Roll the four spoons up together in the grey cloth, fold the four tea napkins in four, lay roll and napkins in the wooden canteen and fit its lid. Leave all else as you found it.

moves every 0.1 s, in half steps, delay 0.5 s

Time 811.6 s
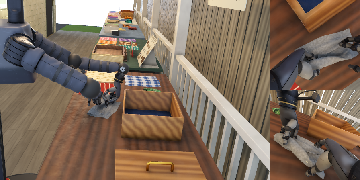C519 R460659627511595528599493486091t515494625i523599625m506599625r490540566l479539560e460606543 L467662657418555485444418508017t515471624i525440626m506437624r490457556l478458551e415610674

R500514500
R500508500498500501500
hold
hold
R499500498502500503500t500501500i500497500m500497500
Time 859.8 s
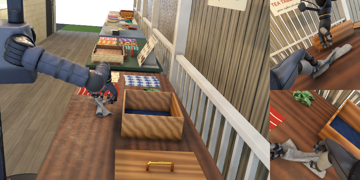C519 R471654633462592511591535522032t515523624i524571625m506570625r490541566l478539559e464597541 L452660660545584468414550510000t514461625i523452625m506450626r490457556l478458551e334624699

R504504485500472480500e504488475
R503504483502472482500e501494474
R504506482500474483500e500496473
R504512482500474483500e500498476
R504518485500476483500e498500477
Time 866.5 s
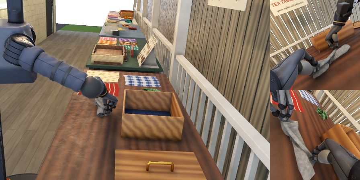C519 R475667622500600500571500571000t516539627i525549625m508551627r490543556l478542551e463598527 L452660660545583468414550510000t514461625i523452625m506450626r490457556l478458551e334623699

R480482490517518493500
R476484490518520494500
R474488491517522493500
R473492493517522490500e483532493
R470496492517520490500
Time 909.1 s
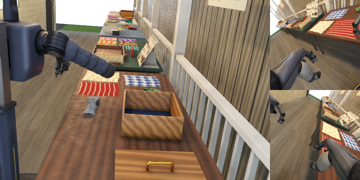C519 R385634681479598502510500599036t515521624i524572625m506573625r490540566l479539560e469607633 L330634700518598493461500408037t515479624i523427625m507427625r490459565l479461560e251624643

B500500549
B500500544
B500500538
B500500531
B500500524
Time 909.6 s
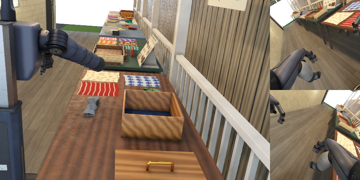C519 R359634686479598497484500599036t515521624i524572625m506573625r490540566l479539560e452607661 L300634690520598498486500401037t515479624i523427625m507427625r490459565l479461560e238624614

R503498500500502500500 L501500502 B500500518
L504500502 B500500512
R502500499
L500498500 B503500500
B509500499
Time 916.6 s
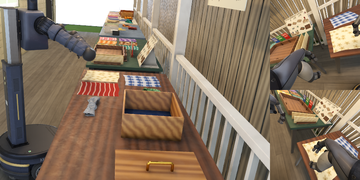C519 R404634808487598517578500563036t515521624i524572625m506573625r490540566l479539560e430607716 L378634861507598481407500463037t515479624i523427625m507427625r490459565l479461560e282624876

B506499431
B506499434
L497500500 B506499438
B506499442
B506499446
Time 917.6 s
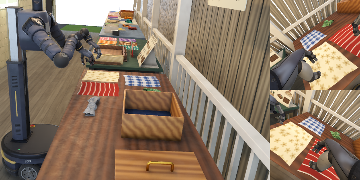C519 R423633755497598521599500512036t515521624i524572625m506573625r490540566l479539560e396607662 L428634813496598480402500518037t515479624i523427625m507427625r490459565l479461560e355624877

L501500502500498500500 B502499473
B502499478
B501499483
L498500501 B501499489
B500499494
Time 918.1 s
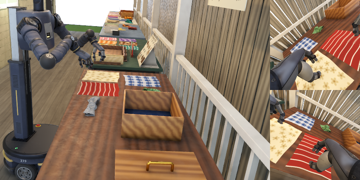C519 R422633737501598521600500495036t515521624i524572625m506573625r490540566l479539560e380607651 L438634793493598481406500534037t515479624i523427625m507427625r490459565l479461560e377624869

hold
hold
hold
hold
R509506491498498501500 L501506492502496499500 B500500500
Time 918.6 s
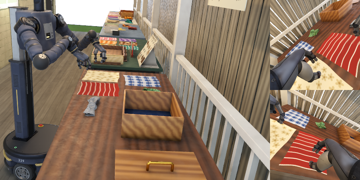C519 R421634729503598521599500487036t515521624i524572625m506573625r490540566l479539560e372607646 L441634784492598482409500541037t515479624i523427625m507427625r490459565l479461560e386624864

R519514482496496501500 L503514483504492499500
R531522471494496499500 L506522474506486501500
R539530462493494500500 L509528464507482500500
R546534455491492501500 L509534457509480499500
R551538451490490500500 L509538451510476497500
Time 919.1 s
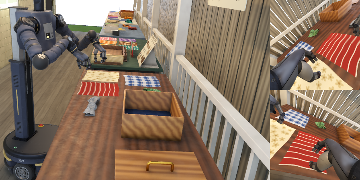C519 R421633729503598521599500487036t515521624i524572625m506573625r490540566l479539560e372607646 L441634784492598482409500541037t515479624i523427625m507427625r490459565l479461560e386624864

R553540450490490500500 L509538451510476497500
R552538448490490500500 L509538451510476497500
R553538450490490500500 L511540453510476497500
R551540451488490501500e506490498 L511538453509476499500
R548540453490492500500e507492500 L510540456509478499500
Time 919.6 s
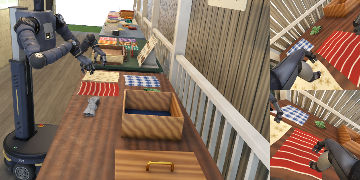C519 R430640720501599515600500492036t515521624i524572625m506573625r490540566l479539560e368605643 L443640776494599486404498528037t515479624i523427625m507427625r490459565l479461560e389630853

R542538460492492499500 L508540463509480499500
R527540473494494499500 L506540474506486498500
R515538487497498500500 L502538486
R507534495 L499534496500498500500
R502528499 L500530500
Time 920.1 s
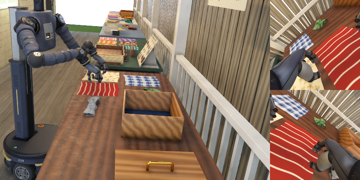C519 R445652705499600505600501503036t515521624i524572625m506573625r490540566l479539560e367603641 L446651763498600495400498504037t515479624i523427625m507427625r490459565l479461560e392636834

R499526498 L500526500
R500520500 L500520500
R498510501 L500512500
R498504501 L498504501
hold
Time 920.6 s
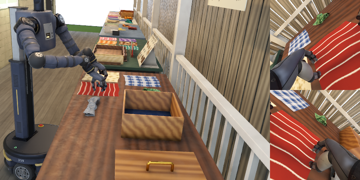C519 R452662698499600500600501507036t515521624i524572625m506573625r490540566l479539560e368604642 L447662757499600500400499493037t515479624i523427625m507427625r490459565l479461560e391639826

hold
hold
hold
hold
L501498502
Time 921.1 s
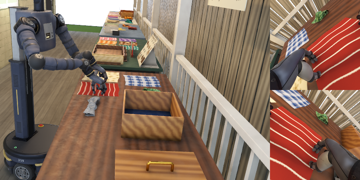C519 R452667698499600500600501507036t515521624i524572625m506573625r490540566l479539560e368606643 L447667757499600500400499493037t515479624i523427625m507427625r490459565l479461560e389640826

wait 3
R500500500 L500502500
R500502500 L500506500
R500506500 L498508501
R500506500 L498508501
R500504500 L500508500t500499500i500499500
R498506501 L500510500t501494499i500502500m500503500l500500499
Lt501488498i500504500m499505499r500500497l500500497
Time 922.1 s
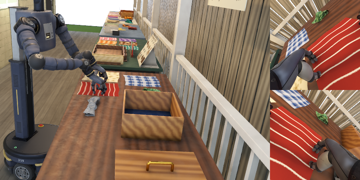C519 R452667698499600500600501507036t515521624i524572625m506573625r490540566l479539560e368606643 L447667757499600500400499493037t515479624i523427625m507427625r490459565l479461560e389640826

R500506500 L500508500t501484497i499506500m499507499
R500508500 Lt501489498
Rm500500501 Lt500497500i500504500m500503500r500500497l501499498
Lt499513503i501496501m501494502r500500502l500500502
Li501495501l500500502
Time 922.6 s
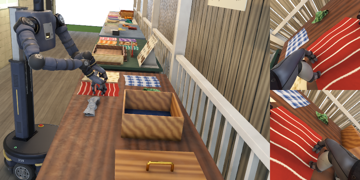C519 R452667698500600500600500507036t515521624i524572625m506573625r490540566l479539560e367607643 L447668757500600499400500493036t515479624i523427625m507428625r490459565l479461559e389640827

Ri501501500 Li501494501r500500502l500500502
Lt500507501i501494501m500495501r499500502l500500502
Rm501500501 Lt500507501i501494501
Rt500505500i500496500m500495500 Lt500496500i500503500m500504500
L500508500i500504500m500504500
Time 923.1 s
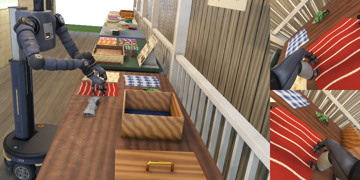C519 R452667698500600500600500507036t515521624i523572625m506572625r490540566l479539560e367607643 L447668757500600499400500493019t516467623i523432625m506433624r491459562l479460556e389640827

Ri500496500m500495500 Li500505500
Rt500504500i500496500m500496500 Lt500495500i500505500m500504500
Rt500504500i500496500m500496500 L500506500t500495500i500505500m500504500
Rt500504500i500496500m500496500 Li500505500m500504500
Rt500505500i500496500m500496500 Lt500495500i500505500m500504500
R500508500498500501500i500496500m500496500 L501508502t500494500i500505500m500504501
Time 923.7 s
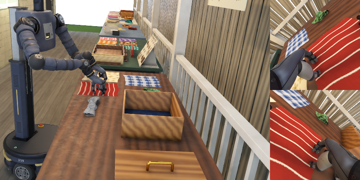C519 R452667698500600500600500507030t515524624i524570625m506569625r490540566l479539560e367607644 L447667757500600499400500493028t515474625i524431625m506432625r490459566l479461560e389640826

Rt500505500i500495500m500496500 Li500505500m500504501
Rt500505500i500495500m500495500 Lt500493499i500505500m500505500
Rt501505500i500495500m500495500 L503508500t500492499i500505500m500506500
Rt501506500i500495500m500495500 Li500506500m500506500
R500510497t501506500i499495500m500495500 Lt500494500i500506500m500505500
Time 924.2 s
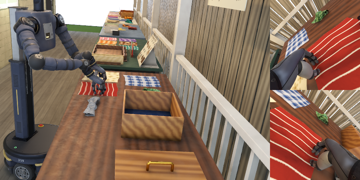C519 R451667698499600500600501507022t515527625i524565625m506563625r490540566l479539560e368607643 L447667757499600499400499493017t515470625i524438625m506437625r490459566l479461560e389640826

Rt500507499i499495500m500495500 Lt500494500i500506500m500505500
R500508497t500507499i500494500m500495500 Lt500493500i500506499m500506500
Rt500507499i500494500m500495500 Lt500491499i499507498m500506500
Rt500505500i500494499m500495500 Lt501491497i498506498m500503498
Rt500502499i500497499m500499499 Lt501483494i496510496m499506496r500500498l500500498
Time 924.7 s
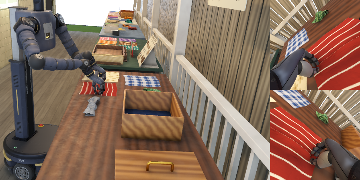C519 R452667699499600500600501507009t515532625i524558625m506556625r490540566l479539560e368607644 L447667757499600499400499493003t515463625i524445626m506445625r490459566l479461560e389640826

R497510500t501510497i499495498m499495498r500500499l500500499 L498508501t502477491i495513495m499509494r500500497l501500497
Rt501517494i498492497m499492496r500500497l501500497 Lt502476491
R499510498t502521492i497491496m499489495 L501508502r500500497l501499497
Rr500500497 Lm497508496r500500497
Rr500500497l501501497 Ll500500498
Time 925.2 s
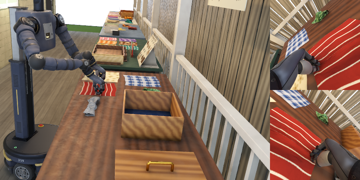C519 R452667698499600500600501507000t515537625i524551626m507550626r490540566l479539560e368607644 L447667757500600499400499493000t515462626i526448626m507451626r490459566l479461560e389640826

Ri498495498m497490495 Lr500499497l500500498
Rr500500497 L501508502t503478492l500500498
Rr500501497l500500498 Lr500499497l500499498
Rt502519493l500500498 Lr500499497l500499498
Rr500501497l500500498 Ll500499498
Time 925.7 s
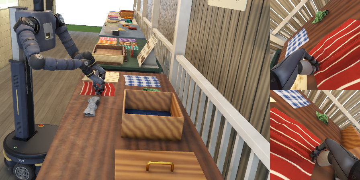C519 R452667699500600500600500507000t515539625i523545624m508550626r490540563l479539557e368607644 L447667757499600499400499493000t514460626i524450626m507453624r490459561l479460556e389640826

R500512497l500501498 Ll500499498
Rr500501498 Lr500499499
R499510496
Rr499502499l500501499
hold
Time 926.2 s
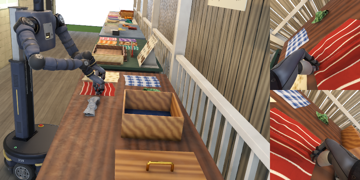C519 R452667699499600500600501507000t515539624i523545624m505549625r490540559l479540554e368607644 L447667757499600499400499493000t514460625i524450626m505454624r490459558l478459553e389640826

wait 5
R499502496 L501500502
R499494496 L501492502
R500482497 L503482500
R499472498 L501472502
R500462500 L501462502502500499500
R502458499 L503458500
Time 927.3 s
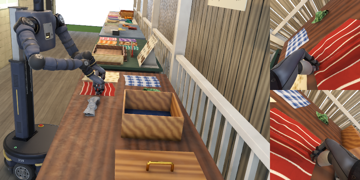C519 R451667699499600500600501507000t514540624i523545624m504550626r490543556l478542551e368607644 L447667757499600499400499493000t514459625i524450626m505455624r490457556l478458551e389640826

R506456498 L506456501
R509454499 L508454501
R512452499 L513454501
R514454500 L514456502
R518456502 L517456503
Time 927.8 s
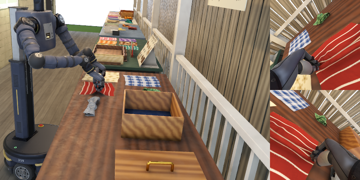C519 R451660698499600500600501507000t515540624i523546624m504550626r490543556l478542551e368605642 L447660757500600500400500493000t514459625i524450626m505454624r490457556l478458551e391639825

R520458500e518478502 L520456503e530478491
R520458500e518476502 L521456502
R523458501 L524458503
R528460502 L527462503
R533466501 L532466504
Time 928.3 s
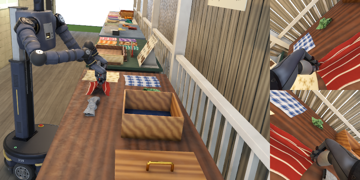C519 R455648698499600500600501507000t515541624i523546624m504550626r490543556l478542551e371600642 L451647757499600500400499493000t514459625i524449626m505454624r490457556l478458551e396636822

R538474502 L538472505
R541480502 L542480504
R541488502 L542488504e526474506
R538494502 L537496503e529470516
R532498504 L532498504e521478512
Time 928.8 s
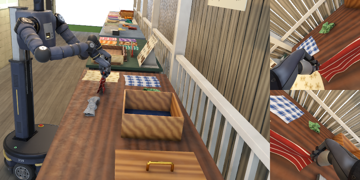C519 R461636699499600500600501507000t515541624i523546624m504550626r490543556l478542551e376595643 L457636758499600500400499493000t514459625i524449626m505454624r490457556l478458551e404630819

R527498503 L527498503
R520498500 L520498503
R513498501 L514498502
R506498498
hold
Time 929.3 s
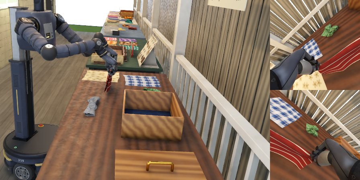C519 R472632699499600500600501507000t515541624i523546624m504550626r490543556l478542551e384593649 L468632759499600501400499493000t514459625i524449626m505454624r490457556l478458551e411623819

L500500500
hold
R500502500
hold
hold
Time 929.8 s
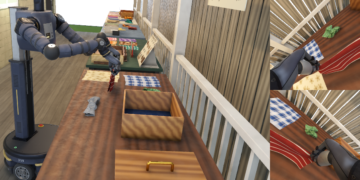C519 R476632700499600500600501507000t515541624i523546624m504550626r490543556l478542551e387592652 L472632759499600500400499493000t514459625i524449626m505454624r490457556l478458551e413621819

hold
hold
hold
R496504501500500497500 L496506501500500497500
R490512500501500494500 L491514501501500494500
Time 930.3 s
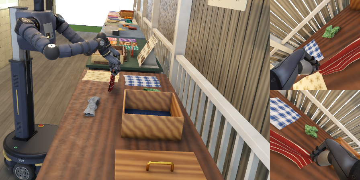C519 R476632700499600500600501507000t515541624i523546624m504550626r490543556l478542551e387592652 L473632759499600500400499493000t514459625i524449626m505454624r490457556l478458551e413621819

R486516498500500493500 L486518500500500493500
R483518497500500490500 L482520498500500493500
R474520499501500487500 L472520498500500490500
R466518497501500487500 L464518498501500487500
R460516496501500487500 L460516499501500484500
R459514498501500484500 L459514498501500484500
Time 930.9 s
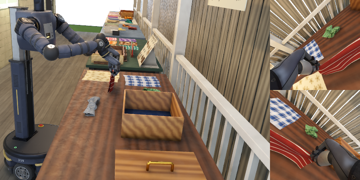C519 R475633700501600500600499507000t514541624i523546624m504550626r490543556l478542551e386593651 L472633759501600501400502493000t514459625i524449626m505454624r490457556l478458551e412622820

R459514498501500484500e456510473 L459514498501500487500
R459516498501500487500 L459514498501500487500
R459518498502500489500 L459518498501500487500
R460520496502500489500 L462520498502500489500e478512514
R463520497500498490500 L463522497502500489500e480510514
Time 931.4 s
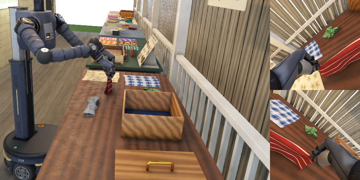C519 R468638699512599500599488507000t515541624i523546624m504550626r490543556l478542551e376598645 L464638758513599501401513493000t514459625i524449626m505454624r490457556l478458551e406628824

R463524497500498490500 L463524497500500490500
R464526498500500490500 L464526498501500492500
R466526497501500492500 L467526499501500492500
R466526497501500492500 L467526499501500492500
R466526497500500490500 L466526497501500492500
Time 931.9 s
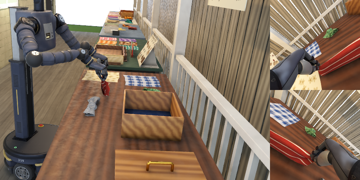C519 R457643699525597502597475506000t515541624i523546624m504550626r490543556l478542551e364602639 L453643758525597502403525493000t514459625i524449626m505454624r490457556l478458551e399633828

R466526497500500490500 L464526498500500493500
R466526497500500493500 L464526498500500493500
R466526497500500493500 L466526497500500490500
R468526496501500492500 L467526499500500490500e482508506
R466528497501500492500 L467526499501500492500e485506506
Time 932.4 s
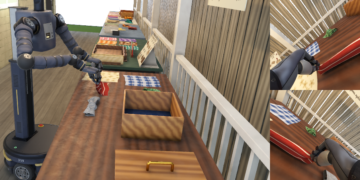C519 R448650698534594503594466507000t514541624i523546624m504550626r490543556l478542551e353606636 L444650757534594503406534494000t514459625i524449626m505454624r490457556l478458551e392637831

R466528497501500492500 L466526497501500492500
R468524496501502492500 L467526499500500493500
R472522498500500493500e473506500 L470524499500500493500
R476520497500500493500e480502500 L474518499501500494500
R480518497e481504501 L480516497502500496500
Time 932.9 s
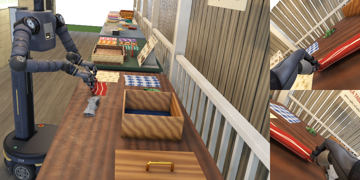C519 R439657697542591503591458507000t515541624i523546624m504550626r490543556l478542551e342610635 L435657756542591503410542494000t514459625i524449626m505454624r490457556l478458551e385640833

R484512499500500497500e484504502 L486512498500500497500
R490508500499500496500 L490508500500500497500
L494504502
R498502501
hold
